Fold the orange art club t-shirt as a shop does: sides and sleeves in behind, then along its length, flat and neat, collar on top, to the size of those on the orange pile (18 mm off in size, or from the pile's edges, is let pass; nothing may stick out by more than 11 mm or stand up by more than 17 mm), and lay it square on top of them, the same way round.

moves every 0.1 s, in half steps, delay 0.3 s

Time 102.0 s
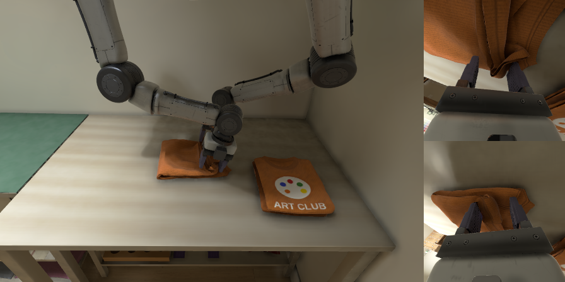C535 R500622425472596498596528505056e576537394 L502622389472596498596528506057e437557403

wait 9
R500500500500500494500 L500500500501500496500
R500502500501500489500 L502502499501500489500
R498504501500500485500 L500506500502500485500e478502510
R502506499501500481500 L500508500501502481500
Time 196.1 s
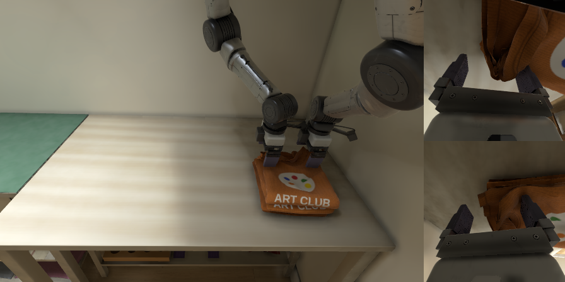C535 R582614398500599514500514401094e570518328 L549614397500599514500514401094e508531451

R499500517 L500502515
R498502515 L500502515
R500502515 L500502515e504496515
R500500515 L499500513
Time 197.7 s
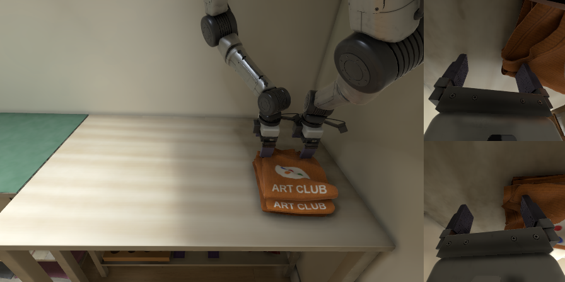C535 R582615410500599514500514401094e566518342 L548615410501599514500514401094e506529461

R501500504
R501500504 L501500504
hold
hold
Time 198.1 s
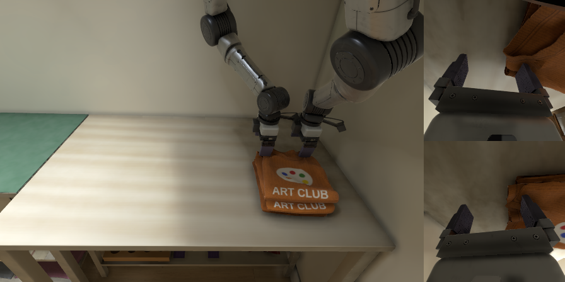C535 R582615412500599514500514401094e566518344 L548615412501599514500514401094e506529463

hold
R500496500 L500496500
R499490502 L499490502
R501482502 L499482504
R499476502 L499476502
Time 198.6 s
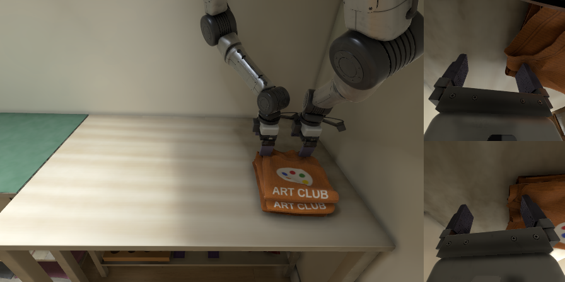C535 R582615412500599514500514401094e566518345 L548615413501599514500514401094e506529463

R501474502 L501476502
R500476500 L501476502
R499476498 L501474496
R499474490 L499474490498500501500
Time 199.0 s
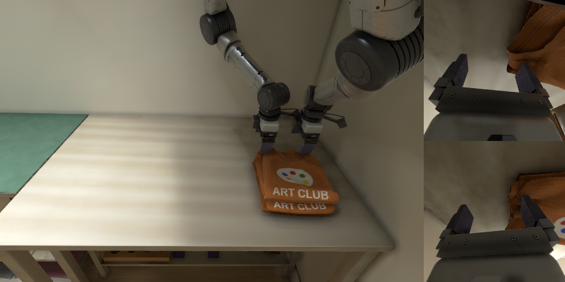C535 R582612413500599514500514401094e567518342 L548612413501599514500514401094e505528465

R500474479498500501500 L498474480
R501474473 L498474471496500501500
R500472465496500499500 L498472463e508502491
R498470457494500500500 L499470459496500501500
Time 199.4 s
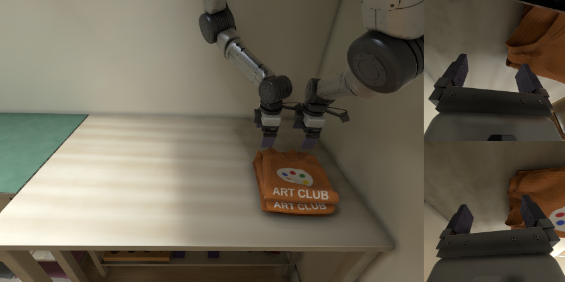C535 R582606412500599514500514401094e570517337 L548606412501599513500513401094e504528467

R499470452 L499470452494500500500
R500472448494500502500 L496470449494500500500
R497472447494500500500 L495470445494500500500
R499470446494500500500 L497472447494500502500
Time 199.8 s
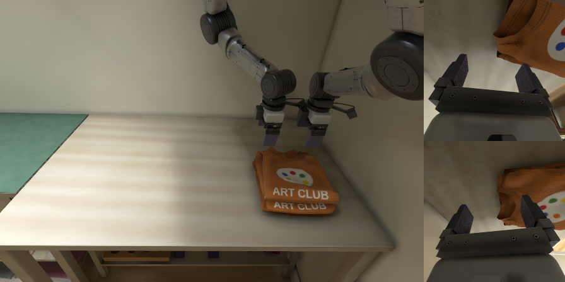C535 R582599403500599510500510401094e575515324 L548599404500600510500510400094e505529464

R499472446494500500500e517480451 L497474447494500502500
R500474450494500500500 L498474449496500499500
R499478452494500502500 L496476451496500499500
R498482455494500502500 L498480455496500501500
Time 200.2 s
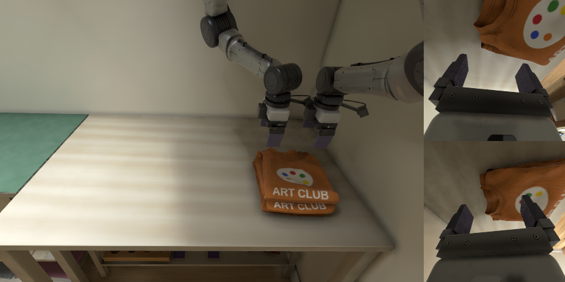C535 R581592391501600506500506400094e579511313 L547592392500600505500505400094e506530458

R499482461 L500482463496500501500
R499486469496500501500 L498486470496500499500e508500485
R498492480 L498490478
R499494488 L499494488498500501500
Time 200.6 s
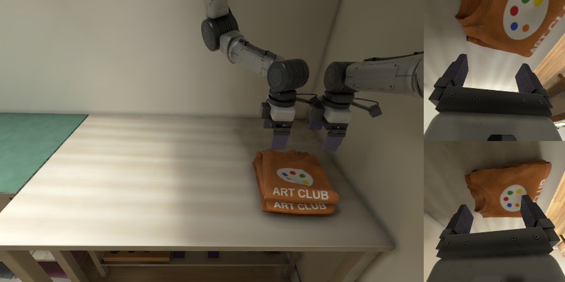C535 R581587381500600502500502400094e580508304 L546587381500600502500502400094e507531451

R500496494 L500498494
hold
hold
hold
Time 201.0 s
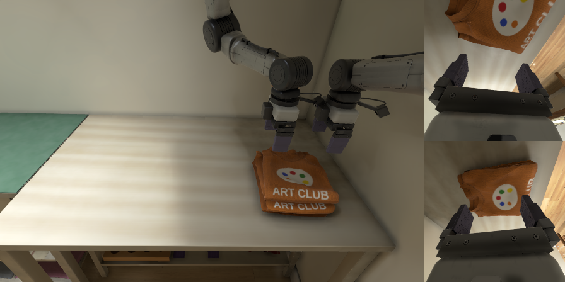C535 R581585377500600501500501400094e580507302 L546585377500600500500500400094e508531449

R500504494499500498487 L501504504
R501510487499500498474 L502508506
R500516477 L505516509
R502522470498500501462 L506522515
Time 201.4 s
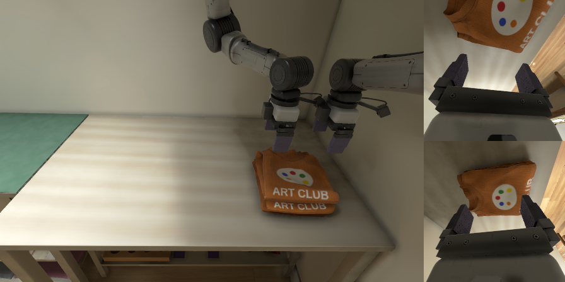C535 R581585377500600501500501400094e580507301 L546585377500600500500500400094e508531449

R502526462 L507530519
R501530458500500500467 L508534521
R501536452 L508538521
R503538453500500500472 L510540522
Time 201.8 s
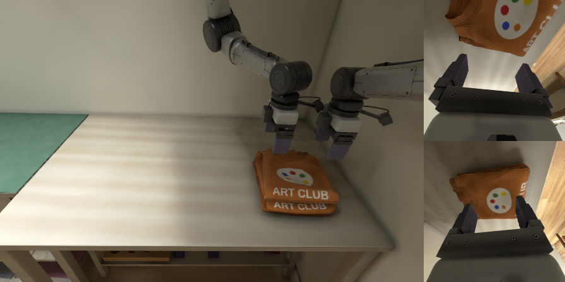C535 R581589371500600500500500400071e579507299 L547589380500600500500500400094e508531450

R501538454 L509540523
R502538456500500500477 L510538520
R501538460 L507538519
R501534468500500500485 L507534517
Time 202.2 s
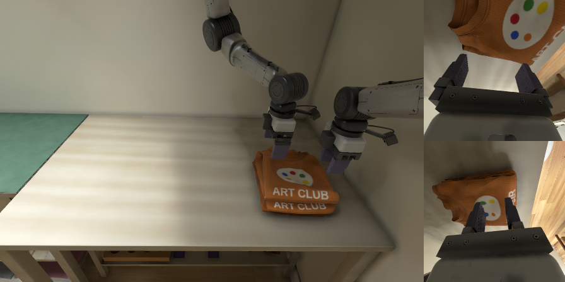C535 R582598360500600500500500400031e576507292 L549599385499600500500500400094e508531452

R502528477 L505530511
R500526485 L504526507501500498500
R500524492 L501522502
R499522498 L498520501500500500500
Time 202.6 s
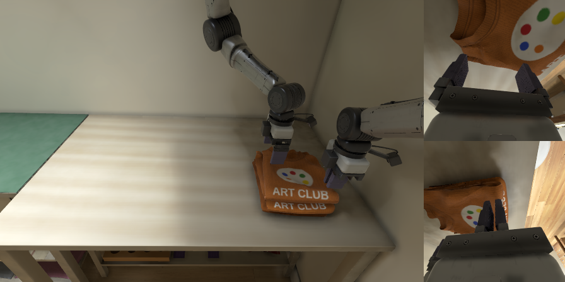C535 R582605353500600499500499400004e574508290 L551606388499600500500500400094e508531452

R500520500 L500518500
R500520500 L500516500
R500520500 L500516500e507500496
R500518500 L500516500
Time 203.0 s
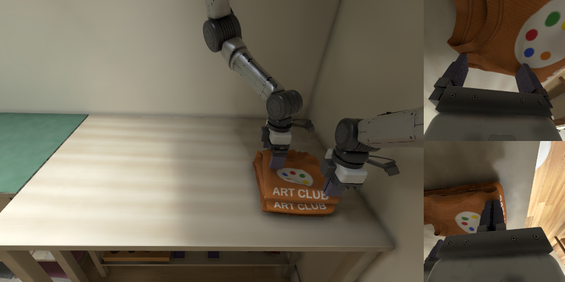C535 R582611351500600500500500400003e572510292 L551612389500600500500500400094e508531450

R501516502 L502512501
R500514500 L500510500
R500510500 L498508501
L500506500
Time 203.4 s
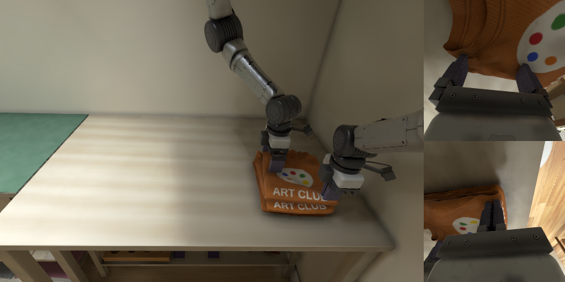C535 R582615351500600500500500400003e571512294 L551615389500600500500500400094e509531448

R500502500
L500500500
hold
hold
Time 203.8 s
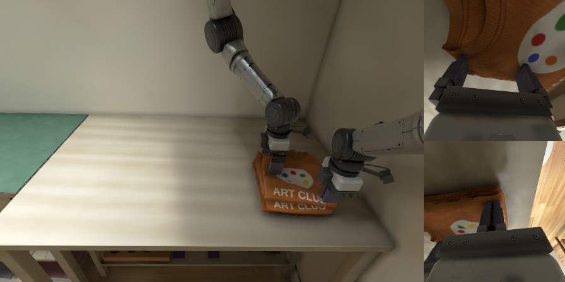C535 R582617351500600500500500400003e571512295 L551616389500600500500500400094e510531448

hold
hold
hold
R500502500
L500502500
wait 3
R500502500
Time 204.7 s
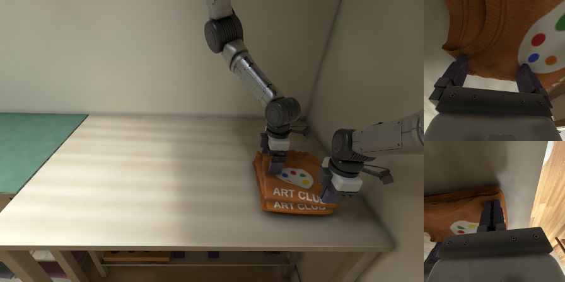C535 R582617351500600500500500400003e571513295 L551616389500600500500500400094e509531448

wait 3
R500502500
hold
L500502500
hold
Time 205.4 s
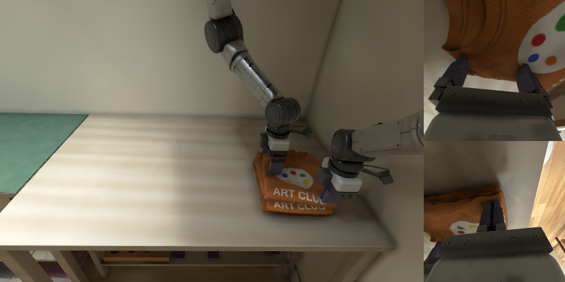C535 R582617351500600500500500400003e571513295 L551616389500600500500500400094e509531448

R500502500 L500500500
hold
hold
hold
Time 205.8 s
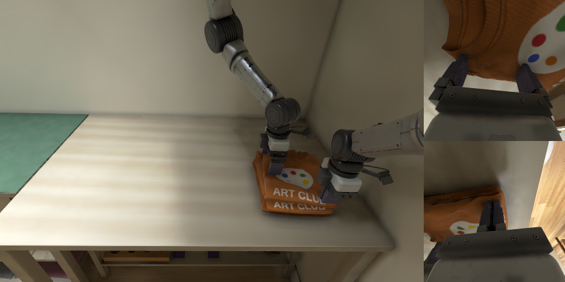C535 R582617351500600500500500400003e570513295 L551617389500600500500500400094e510531447

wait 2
R500502500 L500502500498500501500
hold
R500504500 L500502500496500499500
R500504500 L500504500496500499500
L499504502496500501500
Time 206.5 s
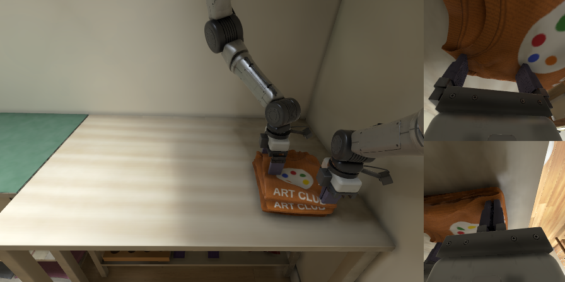C535 R582618351500600500500500400003e570513296 L551617389500600499500499400094e509531448

R500502500 L500502500496500501500
L498502501
L498502499
L498502499500498500500
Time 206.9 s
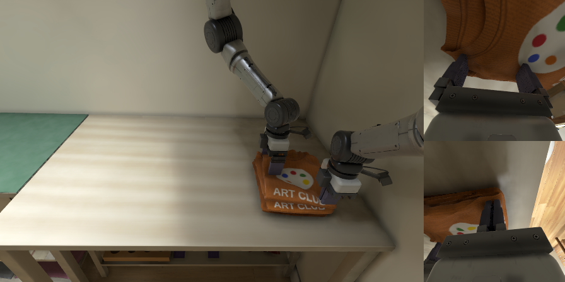C535 R582618351500600500500500400003e570513296 L551617389500600497500497400094e509531448

L498500499
L495500497500498500500
L495500497500498500500
L495500495500498500500
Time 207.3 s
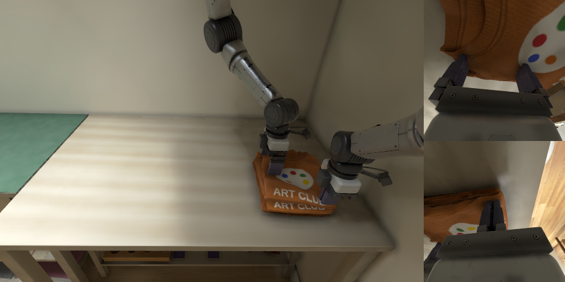C535 R582618351500600500500500400003e570513296 L551618389500600496500496400094e509531448

L493502496500496500500
L493502496
L493500496500498500500
L495500495500498500500
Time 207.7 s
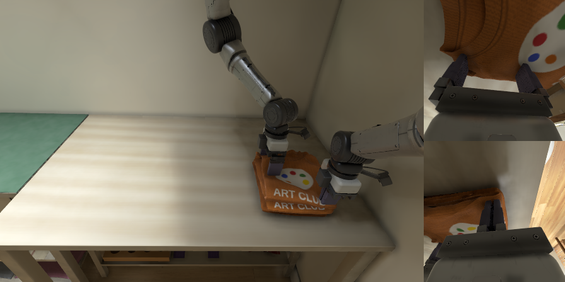C535 R582618351500600500500500400003e570513296 L550617388500600496502496400094e508531448

L495500495500496500500
L495500497
L493500498500498500500
L495502497
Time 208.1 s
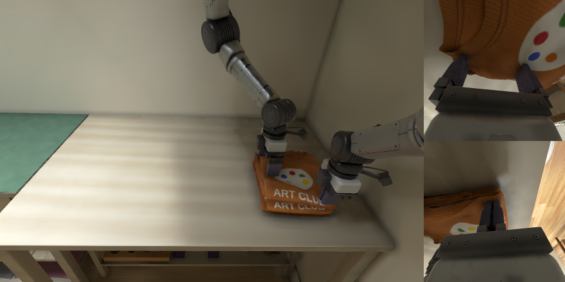C535 R582618351500600500500500400003e570513296 L549618387500600496504496400094e507532447

L497502497500498500500
L498500499
hold
hold
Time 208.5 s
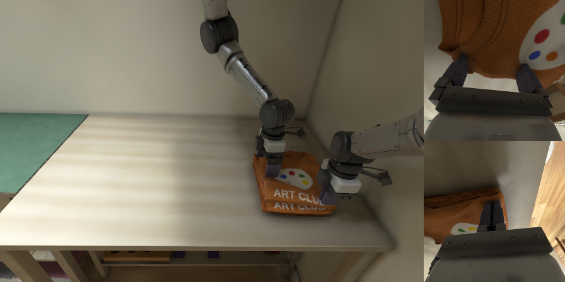C535 R582618351500600500500500400003e570513296 L547618386500600496506496400094e506532447

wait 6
R500502500 L499502498
R500504500 L499504498
hold
R500502500 L498502501
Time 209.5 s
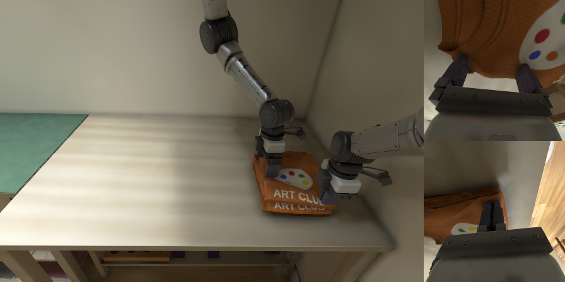C535 R582618351500600500500500400003e570513296 L547618386501600496507496400094e506532447

R500504500 L500502500
L500504500
hold
R500502500
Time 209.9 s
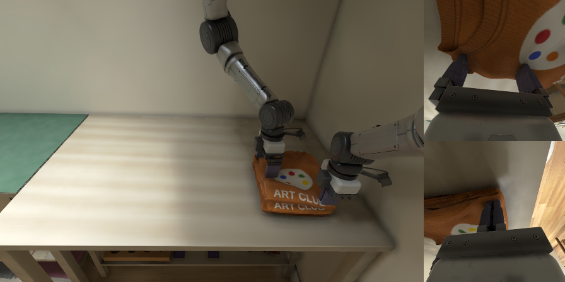C535 R582619351500600500500500400003e570514296 L547618386501600496507496400094e506532447

hold
R498502501 L498504501
R498502501
R500504500
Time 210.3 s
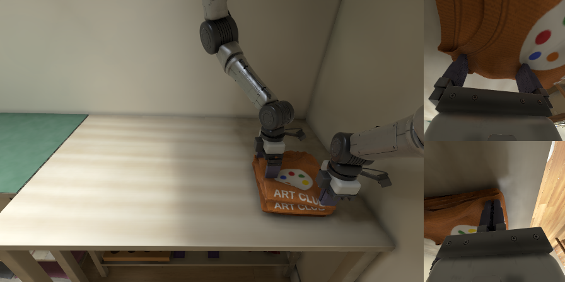C535 R582619351500600500500500400003e570514297 L547619386501600496507496400094e506532446

L499502498
L499504498
R498502501
L500502500
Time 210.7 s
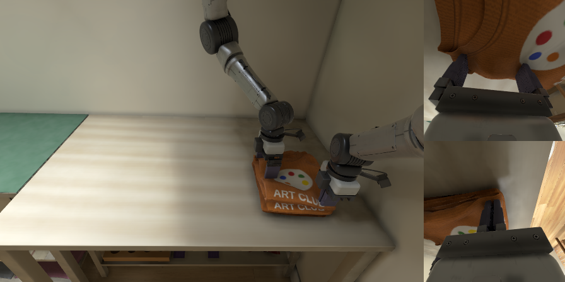C535 R582620351500600500500500400003e570514297 L547619386501600496507496400094e506532446

R500502500 L500502500
L500502500
R500502500
hold
hold
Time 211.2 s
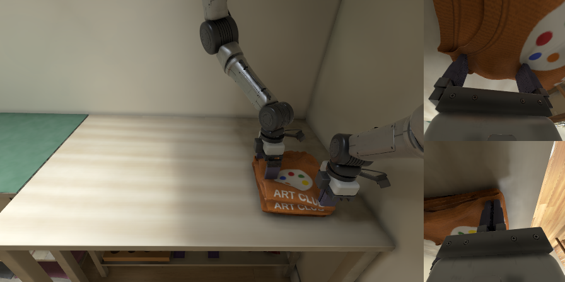C535 R582620351500600500500500400003e570514297 L547620386501600496507496400094e506532446

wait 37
R500502500 L500502500
hold
R500504500 L500502500
hold
L498502501
R500502500
R500504500 L498504501
